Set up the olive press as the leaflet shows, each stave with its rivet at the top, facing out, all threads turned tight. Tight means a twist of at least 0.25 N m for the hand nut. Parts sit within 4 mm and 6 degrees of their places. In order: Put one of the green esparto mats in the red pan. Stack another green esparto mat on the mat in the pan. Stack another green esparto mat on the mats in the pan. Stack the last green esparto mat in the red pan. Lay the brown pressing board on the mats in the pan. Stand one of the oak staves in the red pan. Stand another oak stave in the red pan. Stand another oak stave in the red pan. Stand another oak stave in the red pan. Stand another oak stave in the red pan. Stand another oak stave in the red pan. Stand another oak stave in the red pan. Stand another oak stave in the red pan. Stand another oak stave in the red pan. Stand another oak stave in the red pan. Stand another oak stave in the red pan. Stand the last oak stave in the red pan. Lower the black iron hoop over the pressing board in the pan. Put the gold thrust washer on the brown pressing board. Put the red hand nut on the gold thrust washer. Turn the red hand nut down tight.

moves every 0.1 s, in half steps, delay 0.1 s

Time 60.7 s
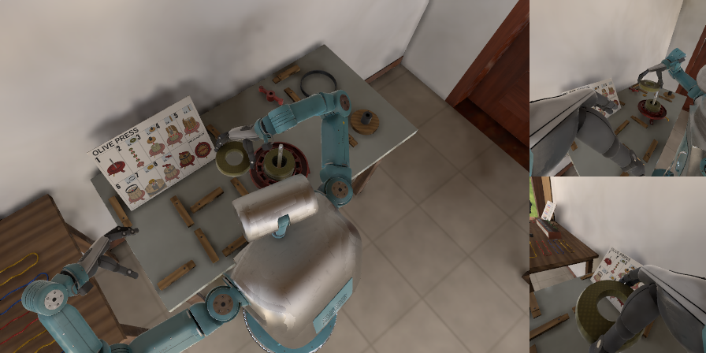C564 R490754394474589462412495547096t516482620i522610622m504610624e575752437 L422736308570570511516500401096t515512623i521394624m504394625e415758240

R594508568498494500500
R594516568498494500500
R593526566500496500500
R589534563500496500500
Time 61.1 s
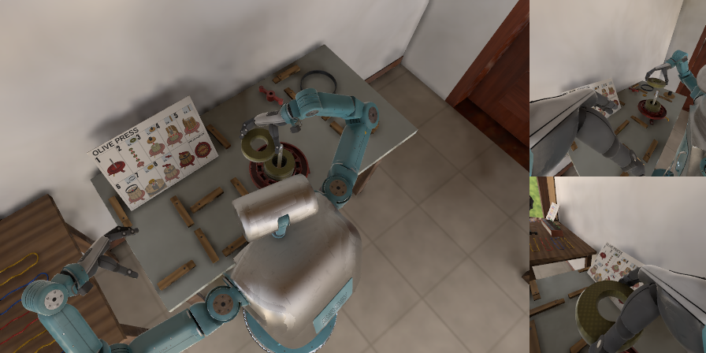C564 R507757406475589461410494544096t515482620i522610622m504609624e594758433 L422736308570570511516500401096t515512623i521394624m504394625e415758240

R579550557500494500500
R569566549
R548584533500496498500t498508501
R524596517e548498447
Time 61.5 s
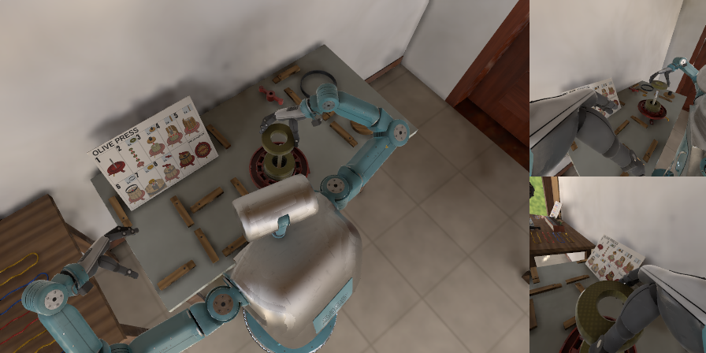C564 R523768417476588460409494541096t515482620i522610622m504609624e618761417 L422736308570571511516500401096t515512623i521394624m504394625e415758240

R507602507e531502463
R502600502
R502596500500500500500
R500586500
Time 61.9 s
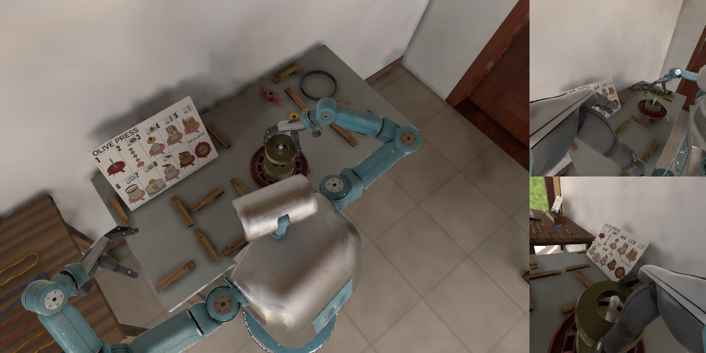C564 R525792419477588459408494540096t515481619i522609622m504608624e627760407 L422736308570571511516500401096t515512623i521394624m504394625e415758240

R500564500
R500542500
R502520500
Rt500510503i498483504m501492501
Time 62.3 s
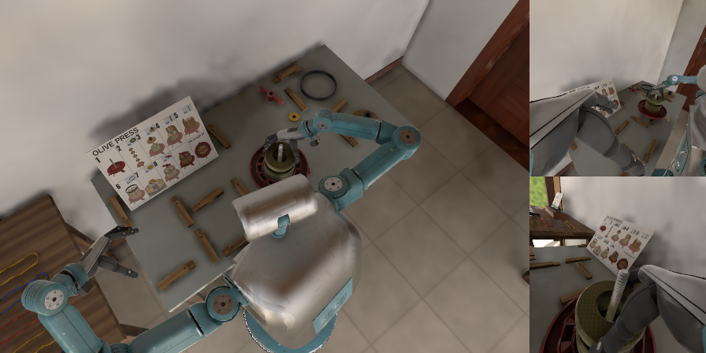C564 R525802419477588459408494540096t515481619i522609622m504608624e627760407 L422736308570571511516500401096t515512623i521394624m504394625e415758240

hold
hold
R498506502
R498512502
